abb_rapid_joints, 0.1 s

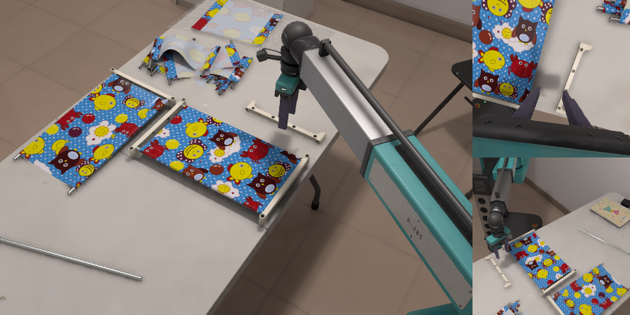R joints 82 90 283 0 -90 -46, 161 -795 96, 0 0 -100, -59 -80 0, 58. Torso joints 583. Camera 560 228 1119, -16 -65 -74, -98 22 2
MoveAbsJ [82.0,90.1,283.5,0.0,-90.2,-45.6], vmax, fine, tool0;
g_MoveTo 58.1;
Set_torso [582.6];

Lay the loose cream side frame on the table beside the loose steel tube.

MoveAbsJ [83.0,88.8,323.5,0.1,-88.9,-40.6], vmax, fine, tool0;
g_MoveTo 55.1;
